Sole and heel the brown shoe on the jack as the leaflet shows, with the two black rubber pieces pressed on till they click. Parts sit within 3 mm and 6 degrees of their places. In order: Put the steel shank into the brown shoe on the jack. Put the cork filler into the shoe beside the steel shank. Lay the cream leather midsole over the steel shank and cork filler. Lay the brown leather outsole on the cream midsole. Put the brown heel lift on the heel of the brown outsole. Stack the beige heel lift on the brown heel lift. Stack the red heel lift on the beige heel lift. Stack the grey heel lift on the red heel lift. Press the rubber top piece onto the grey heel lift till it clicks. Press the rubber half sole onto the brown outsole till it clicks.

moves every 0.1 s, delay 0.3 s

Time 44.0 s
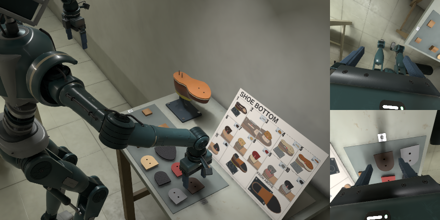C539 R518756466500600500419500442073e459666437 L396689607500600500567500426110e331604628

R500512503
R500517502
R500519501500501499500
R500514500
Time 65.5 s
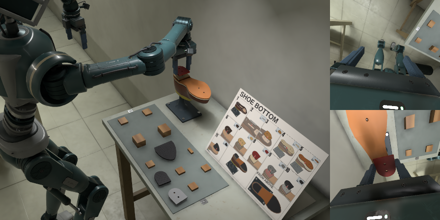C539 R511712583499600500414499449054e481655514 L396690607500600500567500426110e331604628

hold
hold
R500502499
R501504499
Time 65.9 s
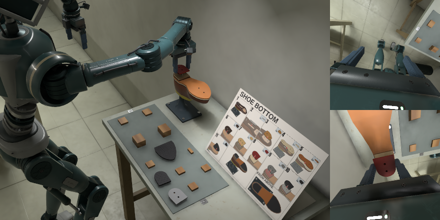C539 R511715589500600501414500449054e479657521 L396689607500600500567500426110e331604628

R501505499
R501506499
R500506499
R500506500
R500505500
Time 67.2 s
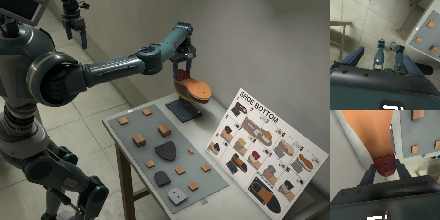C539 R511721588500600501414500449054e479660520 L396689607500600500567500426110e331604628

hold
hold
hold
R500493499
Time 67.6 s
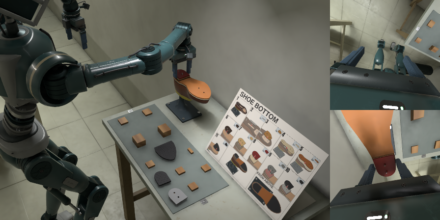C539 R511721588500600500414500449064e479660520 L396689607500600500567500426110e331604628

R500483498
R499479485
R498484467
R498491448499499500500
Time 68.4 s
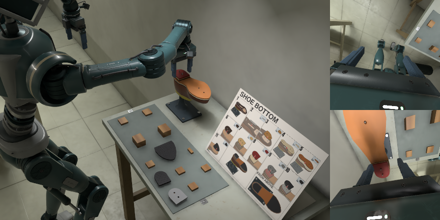C539 R511713576500600500414500449067e482655506 L396689607500600500567500426110e331604628

R496510431499498501500
R497513431499498500500
R497514432499498500500
R497516432500498501500
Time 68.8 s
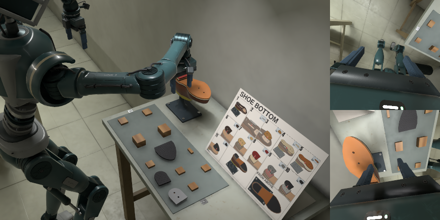C539 R509714547500600501415501447067e481656477 L396689607500600500567500426110e331604628

R497518433500498501500
R497521435499498500500
R497523435499498500500
R497525436499498500500
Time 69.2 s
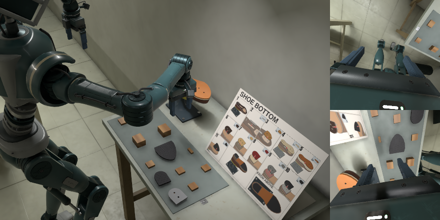C539 R507720518500600501417500444067e471661452 L396689607500600500567500426110e331604628

R497527437499498500500e464509471
R497530439500498500500
R497534440500498500500
R497538443
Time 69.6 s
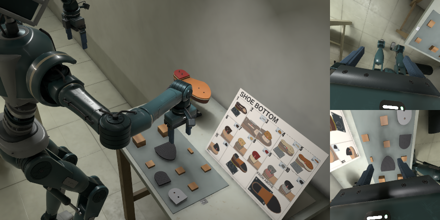C539 R505729491500600500419500442067e456665435 L396689607500600500567500426110e331604628

R498540449499499500500
R499537462e492502496
R499530477e497505499
R500518490500500499500e502501501
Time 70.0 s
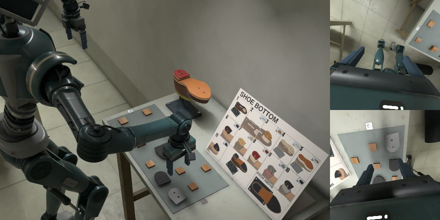C539 R504744465500600500420500439067e444667426 L396689607500600500567500426110e331604628

R500507497e502499501
hold
hold
hold
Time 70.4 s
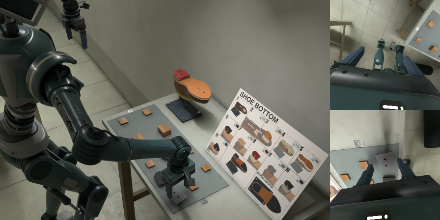C539 R503756454500600500421500439067e442668426 L396689607500600500567500426110e331604628

hold
hold
R500500501
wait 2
R500508501
R500516502500501500500
R500518501
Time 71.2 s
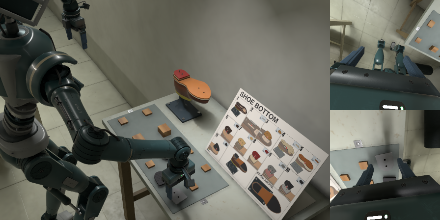C539 R503756454500600500421500439067e442668426 L396689607500600500567500426110e331604628

R500516500
R500510500
hold
hold
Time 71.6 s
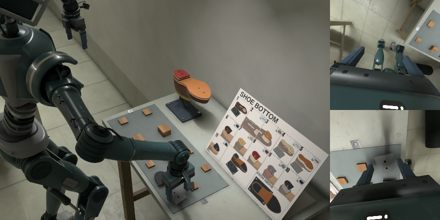C539 R503762455500600500420500440067e445668427 L396690607500600500567500426110e331604628

hold
R500500500500500500479
hold
hold
hold
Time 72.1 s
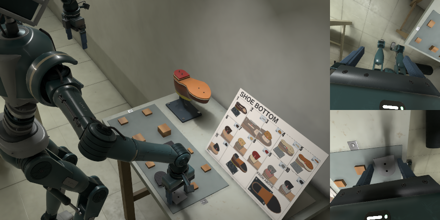C539 R503764455500600500420500440067e446668428 L396689607500600500567500426110e331604628

hold
hold
R500494502500500500492
R500483504
R500470513
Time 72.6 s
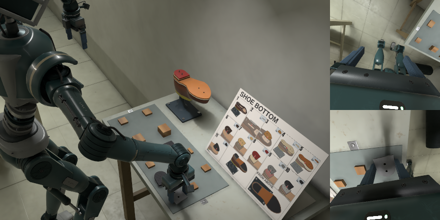C539 R503764455500600500420500440052e447668428 L396689607500600500567500426110e331604628

R501460528
R502457542500501501500
R503458550500502501500
R503462555
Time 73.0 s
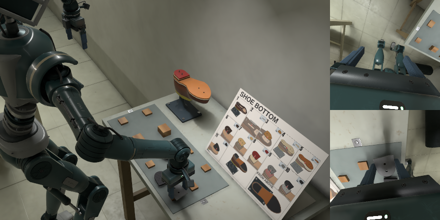C539 R503757457500600500420500440052e444667427 L396689607500600500567500426110e331604628

R503465557500501500500
R503469559501502500500
R503471560
R503473562500502500500
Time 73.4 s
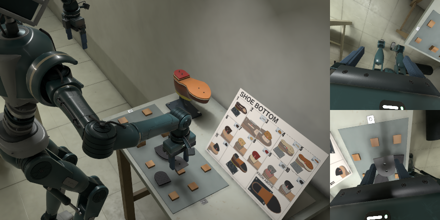C539 R505740477500600500419500441052e449666430 L396689607500600500567500426110e331604628

R503475562500502500500
R503478563e532489544
R503480563501502500500e530487547
R503481565e527486550
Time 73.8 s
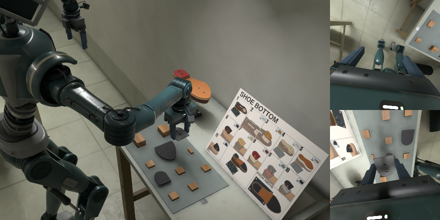C539 R506727502500600500418500443052e463664441 L396689607500600500567500426110e331604628

R503484565500502500500e524487556
R503486565
R503489565500502500500
R503491566
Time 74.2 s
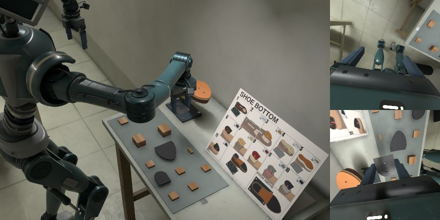C539 R508719529500600500416500446052e476659461 L396690607500600500567500426110e331604628

R503494566501501500500
R503497565501501500500
R504501563
R503504555
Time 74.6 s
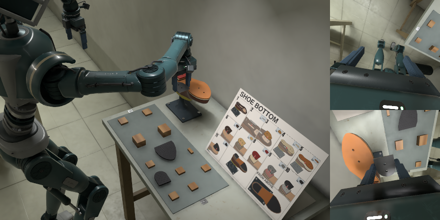C539 R509713556500600499415499448052e483655487 L396689607500600500567500426110e331604628

R502507540
R502507522
R502504508
hold
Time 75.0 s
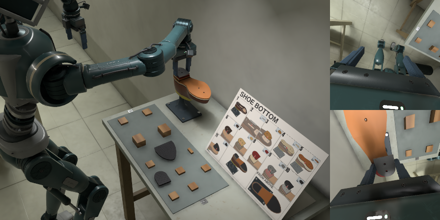C539 R511713583499600500414499449052e481656514 L396689607500600500567500426110e331604628

hold
hold
hold
hold
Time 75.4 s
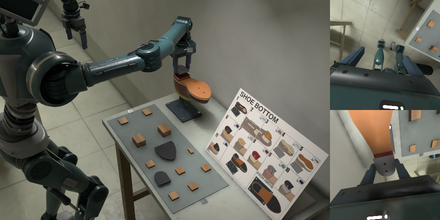C539 R511715589500600500414500449052e479657521 L396689607500600500567500426110e331604628

R501500499
hold
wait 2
R500502500500501500500
R500504500
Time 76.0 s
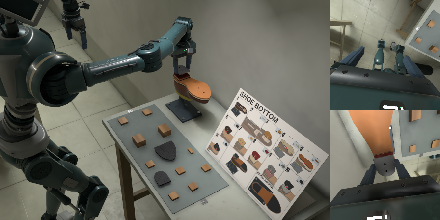C539 R512715588500600500414500449052e479657521 L396689607500600500567500426110e331604628

R500506500
R500506500
R500506500
R500505500
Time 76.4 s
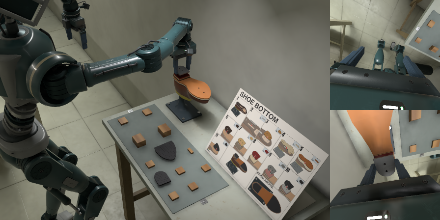C539 R512716588500600500414500450052e479658521 L396689607500600500567500426110e331604628

R500505500
R500505500
hold
hold
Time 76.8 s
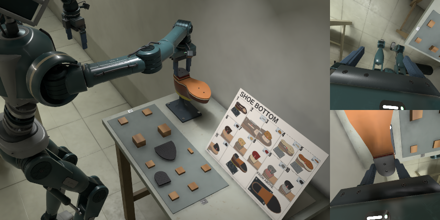C539 R512719588500600500414500449052e479659521 L396689607500600500567500426110e331604628

R500500500500500500513
hold
hold
hold
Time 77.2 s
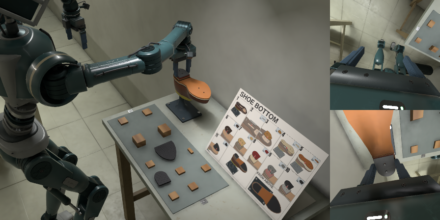C539 R512720588500600500414500449053e479659521 L396689607500600500567500426110e331604628

hold
R500493498
R499485495
R496483480
R493487462
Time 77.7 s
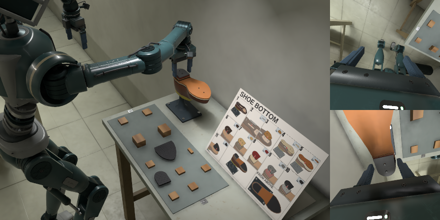C539 R512720588500600500414500450065e479659521 L396689607500600500567500426110e331604628

R491494446500501500500
R489498438e507495433
R487503435500502501500e501498432
R487507434e495501433
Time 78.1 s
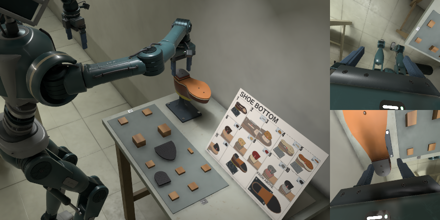C539 R510714580500600500414500449065e482656510 L396690607500600500567500426110e331604628

R488511433e489506434
R488514434499501500500
R488516435499502500500
R488519436
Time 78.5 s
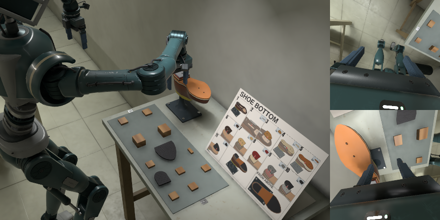C539 R505714553500600501413500451065e482655482 L396690607500600500567500426110e331604628

R489522436500501501500
R489524438500502501500
R489527439
R489530440499501500500
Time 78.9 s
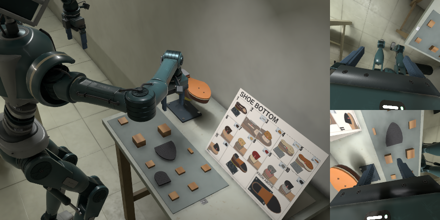C539 R499721526501600500412501453065e473660456 L396689607500600500567500426110e331604628

R489533442499501500500
R490536445499502500500
R491540449e467503478
R492542455e475504485
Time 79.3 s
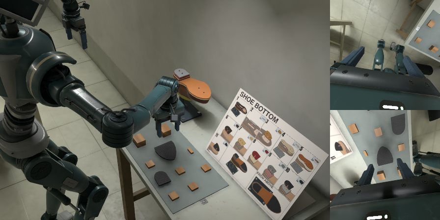C539 R494732501500600501411500455065e457665436 L396689607500600500567500426110e331604628

R494537468
R496530481
R499517492
R500507498
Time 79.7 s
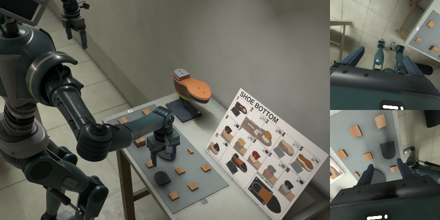C539 R490748479500600500410500456065e444667427 L396689607500600500567500426110e331604628

hold
hold
R500499500
hold
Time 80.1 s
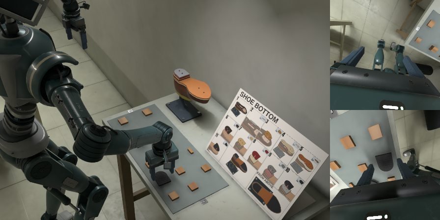C539 R489757474500600500410500456065e443666426 L396690607500600500567500426110e331604628

hold
R500499501
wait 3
R500508501
R500515502
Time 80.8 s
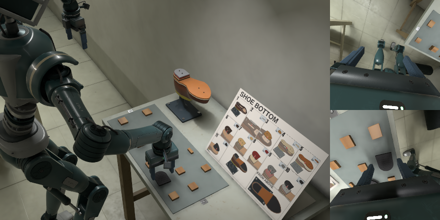C539 R489756474500600500410500456065e443666426 L396689607500600500567500426110e331604628

R500518501
R500516500
R500511500500499500500
R500504500
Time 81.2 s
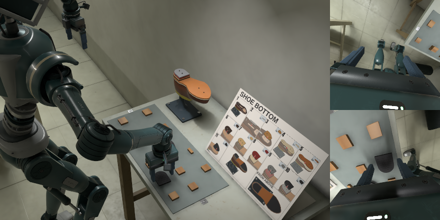C539 R489760475500600500410500456065e445666427 L396689607500600500567500426110e331604628

hold
hold
R500499500500500500474
hold
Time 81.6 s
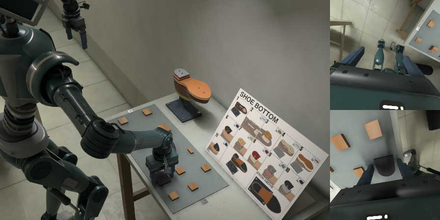C539 R489764475500600500411500455065e448666429 L396689607500600500567500426110e331604628

R500500500
hold
hold
hold
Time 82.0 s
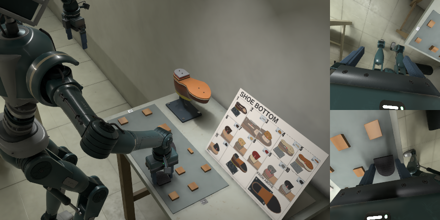C539 R489764475500600500411500455052e448666429 L396689607500600500567500426110e331604628

R500498500
R500489502
R501477506
R504464519
R506456532
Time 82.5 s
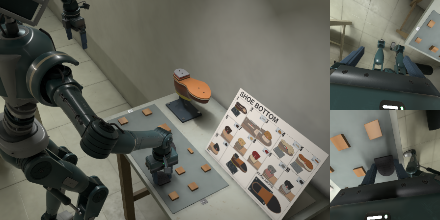C539 R489764475500600500411500455048e448666429 L396689607500600500567500426110e331604628

R508455543500499500500
R508458548
R509461552500499500500
R510465554500499500500
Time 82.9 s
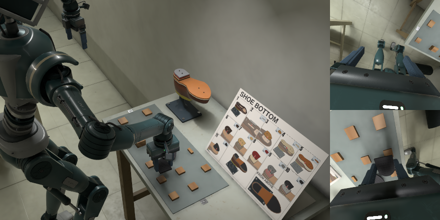C539 R490750482500600500410500455048e447666428 L396689607500600500567500426110e331604628

R511468556500499500500
R511470558501498500500
R511472560e533488547
R511475560500499500500e531484552
